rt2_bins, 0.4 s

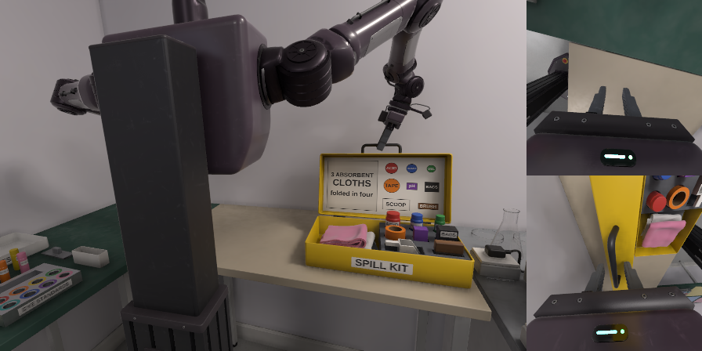R 535 -424 313, 3 37 -93, -100 8 0, 36. L 349 290 133, 0 1 -100, 100 6 0, 30. Base. Camera -511 -298 450, 94 27 -22, 27 -96 -5

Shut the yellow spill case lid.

0 128 128 128 128 127 128 200 128 128 128 128 128 128 186 128 128 128
